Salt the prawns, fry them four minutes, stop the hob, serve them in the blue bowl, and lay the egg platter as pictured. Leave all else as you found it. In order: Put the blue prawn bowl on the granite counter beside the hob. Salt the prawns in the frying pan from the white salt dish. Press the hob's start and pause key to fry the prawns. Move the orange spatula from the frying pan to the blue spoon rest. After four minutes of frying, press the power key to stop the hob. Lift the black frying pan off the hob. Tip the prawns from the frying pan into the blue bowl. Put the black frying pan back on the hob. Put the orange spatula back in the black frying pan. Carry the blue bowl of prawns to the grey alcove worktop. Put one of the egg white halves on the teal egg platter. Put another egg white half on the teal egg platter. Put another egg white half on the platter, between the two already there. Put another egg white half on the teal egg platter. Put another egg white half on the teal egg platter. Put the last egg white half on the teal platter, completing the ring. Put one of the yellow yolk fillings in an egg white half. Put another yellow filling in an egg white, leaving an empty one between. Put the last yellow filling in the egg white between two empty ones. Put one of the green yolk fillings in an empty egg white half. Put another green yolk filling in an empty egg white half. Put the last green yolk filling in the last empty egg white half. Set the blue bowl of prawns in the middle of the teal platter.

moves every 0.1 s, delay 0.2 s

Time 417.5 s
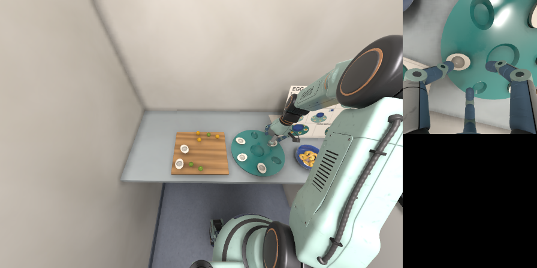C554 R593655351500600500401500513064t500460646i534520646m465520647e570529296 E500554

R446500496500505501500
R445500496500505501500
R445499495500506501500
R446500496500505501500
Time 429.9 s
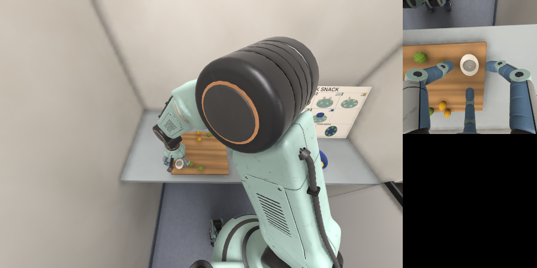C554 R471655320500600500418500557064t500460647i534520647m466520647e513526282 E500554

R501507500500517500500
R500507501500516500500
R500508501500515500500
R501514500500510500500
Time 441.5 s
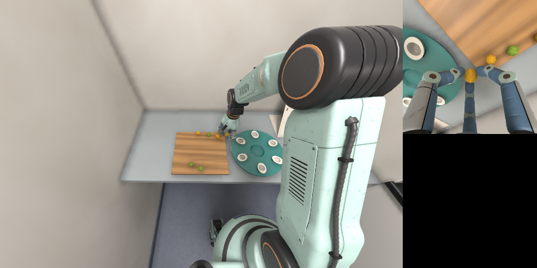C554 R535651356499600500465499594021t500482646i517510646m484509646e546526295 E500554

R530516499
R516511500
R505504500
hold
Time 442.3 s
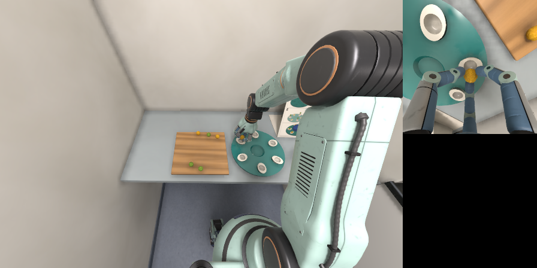C554 R557656355500600500471500596021t500482646i517510646m484509646e554528298 E500554

R500514500t500504499i496497499m505497498
R500508500t500501499i498499499m502499499
R500503500t500499500i501501500m499501500
Rt500497500i503502500m497502500
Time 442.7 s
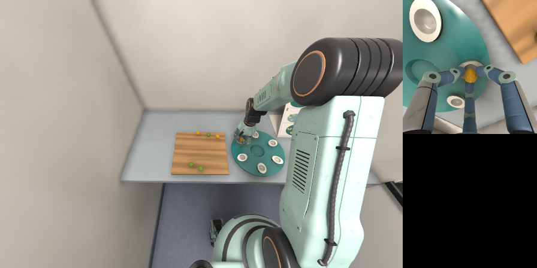C554 R558663355500600500471500596022t500482646i517510646m484509646e554532302 E500554

Rt500495500i504503500m496502500
Rt500493500i506503500m494504500
Ri503502500m495503500
Rm497502500
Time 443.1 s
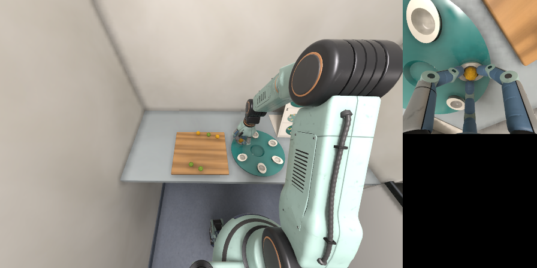C554 R558664356500600500471500596028t500479646i520512646m481510646e554532302 E500554

hold
hold
R499483500
R495468501t500498500i502501500m498501500
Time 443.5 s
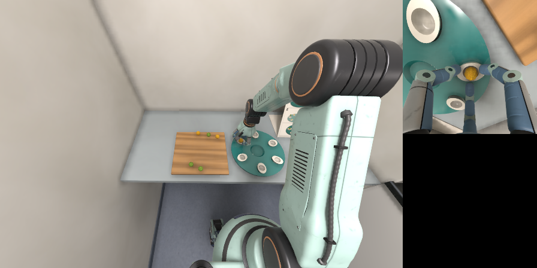C554 R558664356500600500471500596037t500474646i523514647m477513646e554532302 E500554

R478472504500499500500
R461484508499497500500t500498500
R451495511499496500500
R449501512500496500500
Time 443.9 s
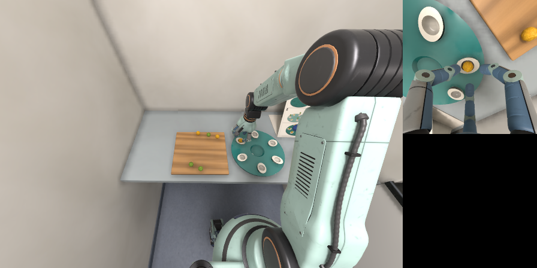C554 R553654357500600501471499596040t500472646i524514647m476514646e552528298 E500554

R449503511500496501500
R449503511500496501500
R449504511500496501500
R448504512500495501500
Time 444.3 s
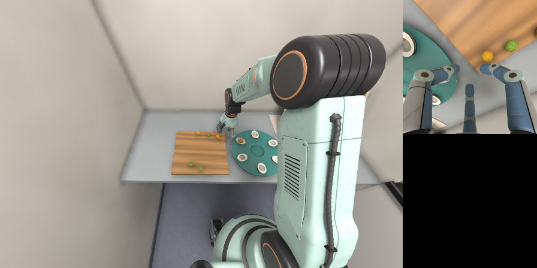C554 R532653361500600500465500594042t500471646i525515647m475514647e542530300 E500554

R449503511500495500500
R451503511500496500500
R458503509501497501500
R468502507501498501500
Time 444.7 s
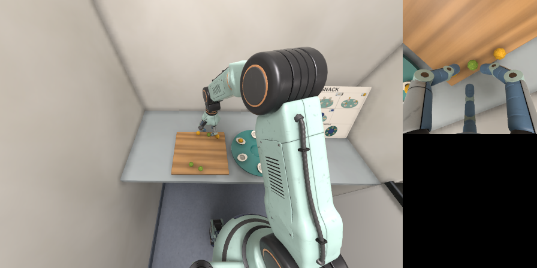C554 R512655366500600499459501591042t500471646i525515647m475514647e531537304 E500554

R482501504
R495501501500499501500
R500500500
hold
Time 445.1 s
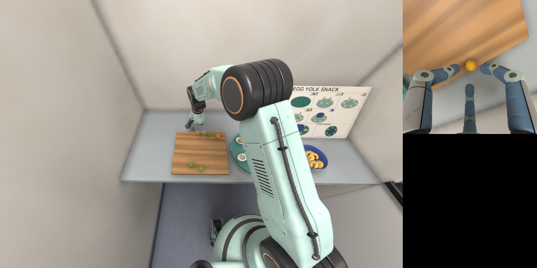C554 R495656370501600500456500590042t500471646i525515647m475514647e524542306 E500554

R500502500
R500511500
R501520500
R501523501
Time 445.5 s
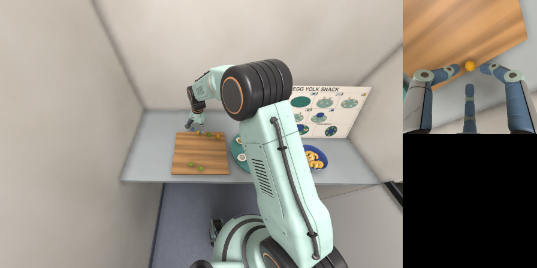C554 R495656370500600500455500589042t500471646i525515647m475514647e524542306 E500554

R500519501
R500511500
hold
hold
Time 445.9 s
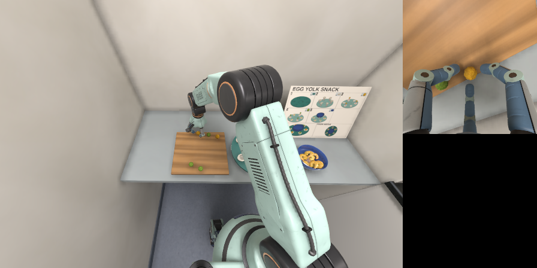C554 R495665370500600500455500589042t500471646i525515647m475514647e523547309 E500554

Rt500505500i495497500m505497500
R500501500t500511500i490494500m510494500
Rt500511500i490494500m510494500
Rt500501500i498498499m503499499
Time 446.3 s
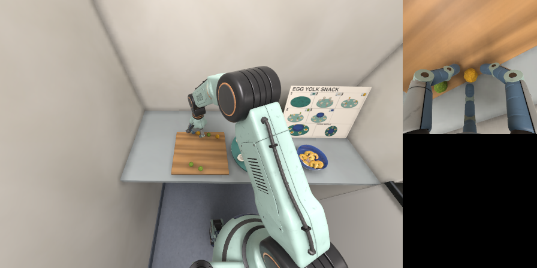C554 R495666370500600500455500589040t500472646i524514647m476514647e523547309 E500554

Rt500504498i494496497m506497497
Ri493496496m507496496
Rt500505498
hold
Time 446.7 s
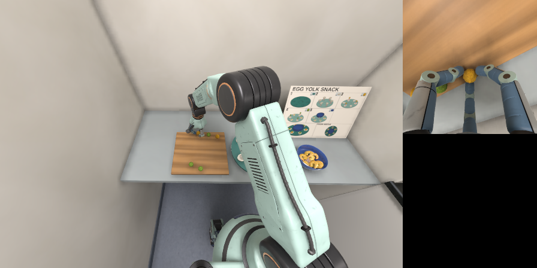C554 R495666370500600500455500589025t500479647i518510647m482510647e523547309 E500554

Ri494497498m506497498
hold
hold
R500482500
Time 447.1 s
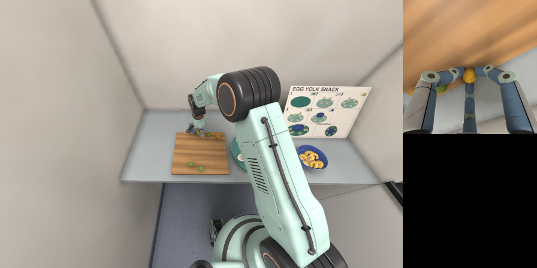C554 R495666370500600500455500589022t500481646i517509646m484509646e523547309 E500554

R503465498
R514462490500502500500
R527472481500504500500
R537485475500505500500
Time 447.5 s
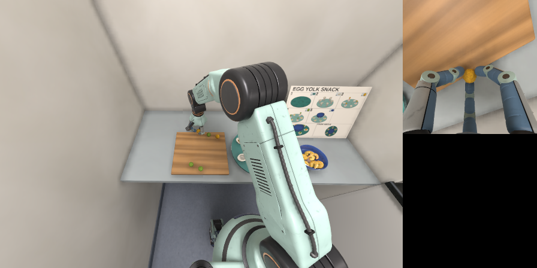C554 R496658370500600500455500589022t500481646i517509646m484509646e524543306 E500554

R543495472499506499500
R546500470499507499500
R545500470500506500500
R544500470500506500500
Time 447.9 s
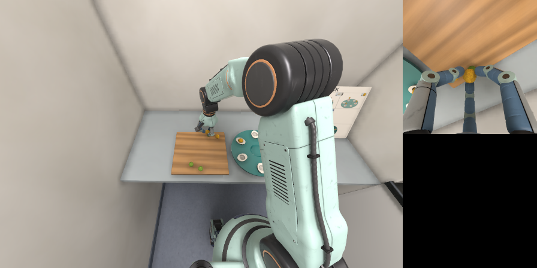C554 R511651359500600500462500592022t500481646i517509646m484509646e533531298 E500554

R544500470499506499500
R545500470499506499500
R544500471499506499500
R545500470499507499500
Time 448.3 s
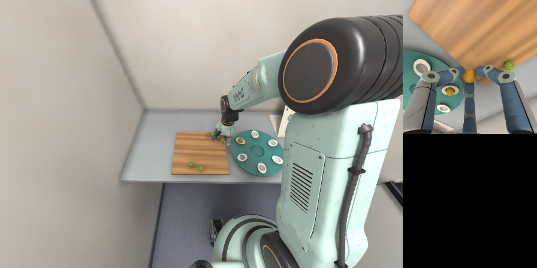C554 R531651346500600501471499596022t500481646i517509646m484509646e543522290 E500554

R545500470500506500500
R545500470500506500500
R545500470499506499500
R545502470499506499500
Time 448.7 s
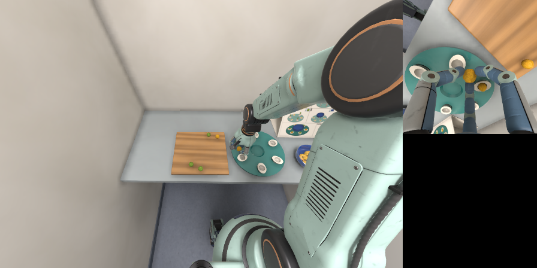C554 R550651332499600501480499598022t500481646i517509646m484509646e551517282 E500554

R543506471499506499500
R536512476
R526516483
R513511492
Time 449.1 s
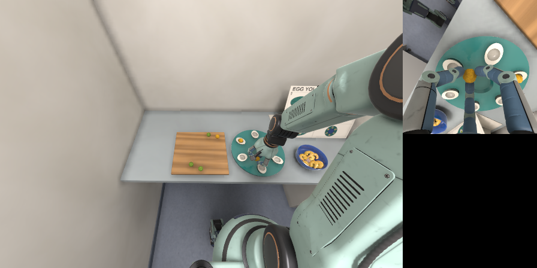C554 R570652319499600500489500599022t500481646i517509646m484509646e559514276 E500554

R504504498500500499500
hold
R500500500
R501501500
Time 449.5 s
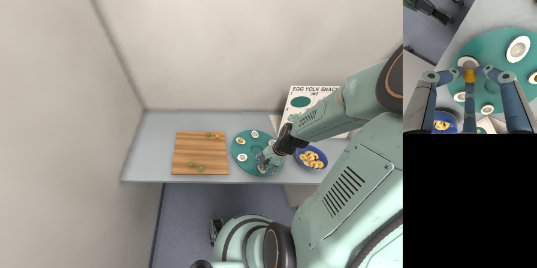C554 R577656314499600500490500600022t500481646i517509646m484509646e562516278 E500554

R502508500
R502516500
R501518500
R501515500t500503499i495497498m505498498
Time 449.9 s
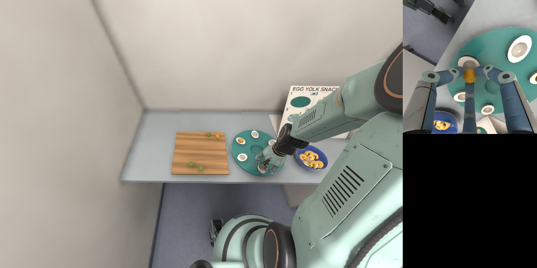C554 R577658314500600500490500600022t500481646i517509646m484509646e563517280 E500554

R500509500t500501499i498499499m502499499
R500504500t500499500i501501500m499501500
Rt500497500i503502500m497502500
Rt500495500i505503500m495503500
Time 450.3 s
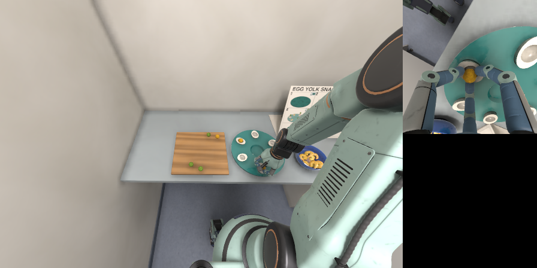C554 R577664314500600500490500600022t500480646i517509646m484509646e565520285 E500554

Rt500493500i506504500m494504500
Rt500492501i506504501m493504501
Rt500493501i506504501m494504501
Rt500497501i504503501m498501500
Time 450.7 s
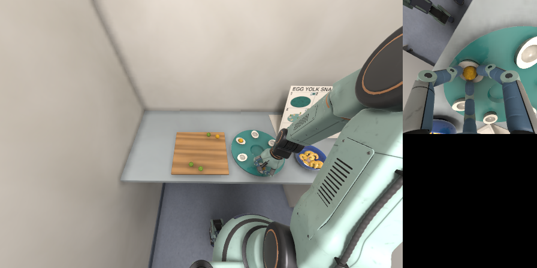C554 R577664314500600500490500600031t500476645i520511646m480511646e565520285 E500554

Rt500502500i497499499m504498499
Rt500507498i491495497m509495497
Rt500501500i498499500m501499500
Rt500504499i496498499m504498499
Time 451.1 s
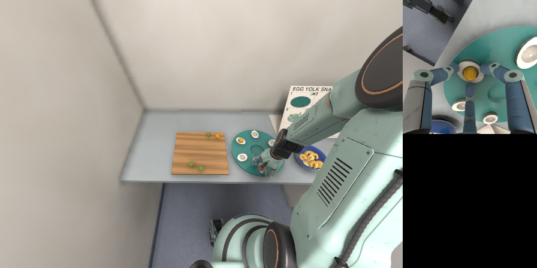C554 R577664314500600500490500600041t500471646i525514646m476514646e565520286 E500554

R500497500i496498499
R499483500t500499501i502501501m497502501
R496470503t500496501i505502501m495503501
R485472513500496500500
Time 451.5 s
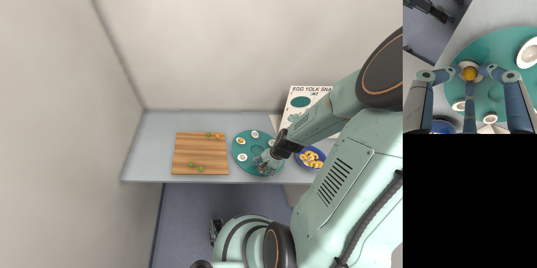C554 R577664314500600500490500600034t500474646i521513646m479512646e565520285 E500554

R473483526500492500500t500498500
R465494533499490500500i501501500m499500500
R463500535499490500500
R463503534500490501500
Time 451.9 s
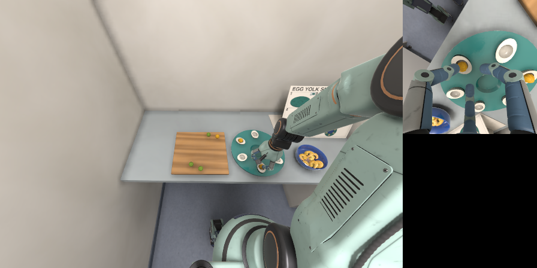C554 R571653320500600501484499599042t500471647i525514647m475515646e559515278 E500554

R463503534501489501500
R463503534501489501500
R463503535500489501500
R463503535500490501500
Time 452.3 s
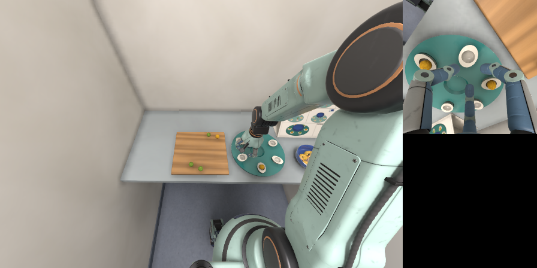C554 R555654335501600500469500595042t500471646i525515646m474514646e553520286 E500554

R463503535501490501500
R463502535501489500500
R464502533500490500500
R470502527500492501500
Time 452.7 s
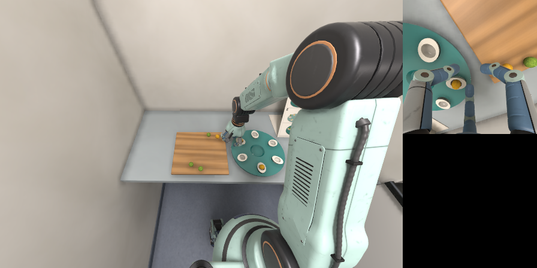C554 R539655351500600500454500589042t500471646i525515646m474514646e545526295 E500554

R477502521501493501500
R488501511
hold
R500500500
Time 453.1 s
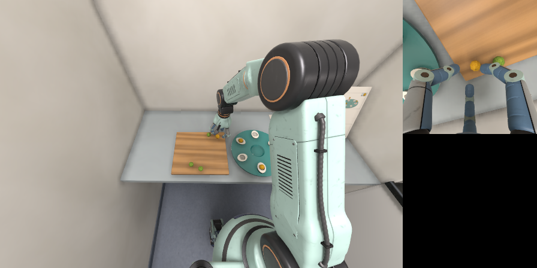C554 R526656363500600499442501582042t500471646i525515646m474514646e539533302 E500554

hold
R500501500500499500500
R500505500500495500500
R499509500500490500500
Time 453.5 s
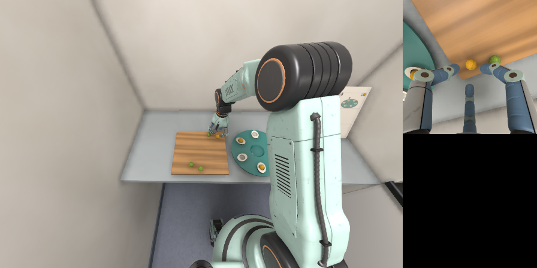C554 R525656364500600500442500582042t500471646i525515646m474514646e539534302 E500554

R498512499500489500500
R498514499500490500500
R499517500500494500500
R500518500
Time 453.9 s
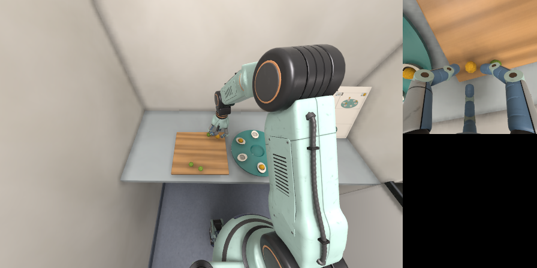C554 R524659364500600500433500574042t500471646i525515646m474514646e538535304 E500554

R500511500
hold
hold
Rt500506500i495497500m505498500
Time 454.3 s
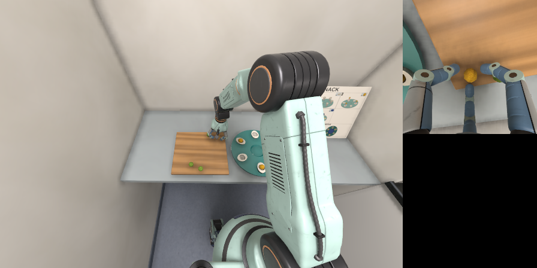C554 R524666364500600500429500570042t500471646i525515646m474514646e537539307 E500554

Rt500512500i490494500m510495500
Rt500512500i490494500m510495500
Rt500501499i498499499m502499499
Rt500504498i494496497m506496497
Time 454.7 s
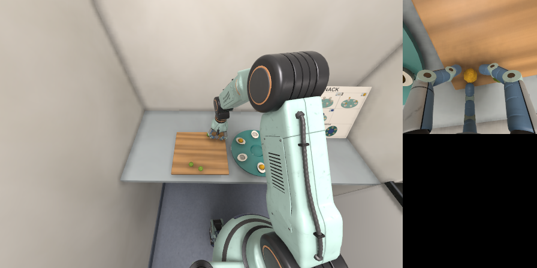C554 R524666364500600500429500570033t500477647i521512647m478512647e537539307 E500554

R500501500t500505498i493496497m507496497
hold
hold
Ri494497497
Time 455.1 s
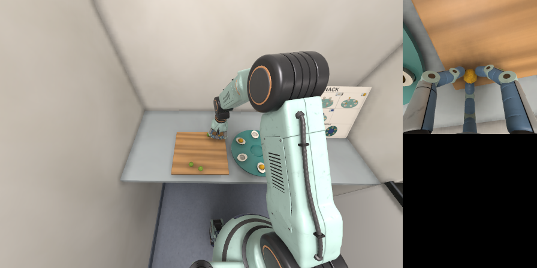C554 R524666364500600500429500570022t500482646i517509646m483510646e537539307 E500554

hold
hold
R500483500
R503467500
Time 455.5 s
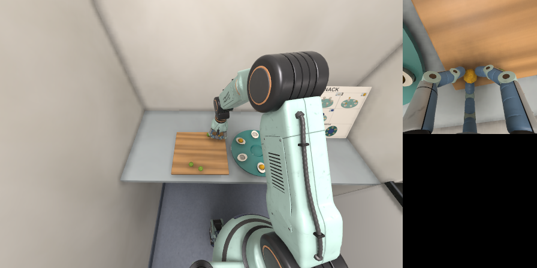C554 R524666364500600500429500570022t500482646i517509646m483510646e537539307 E500554

R514463498500501500500
R528470495500503500500
R540483494500505500500
R548495493500506500500
